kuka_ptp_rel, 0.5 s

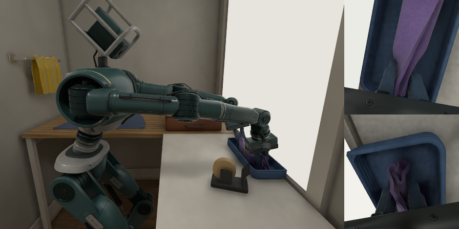R joints 87 3 -111 28 -71 64 -69, 684 -104 35, 22 11 -97, -97 -2 -22, 18. L joints 83 14 -92 40 -83 63 -66, 678 119 38, 24 -26 -93, -97 -3 -24, 19. Torso joints 341. Base. Camera 315 -799 415, 0 97 -24, 100 0 0

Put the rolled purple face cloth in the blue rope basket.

R: PTP_REL {A1 -0.58, A2 -0.47, A3 0.02, A4 -0.90, A5 -0.13, A6 -0.27, A7 -0.38}
R: GRIP(46.9)
L: PTP_REL {A1 -0.45, A2 0.04, A3 -0.14, A4 0.11, A5 -0.25, A6 -0.62, A7 0.21}
L: GRIP(47.3)
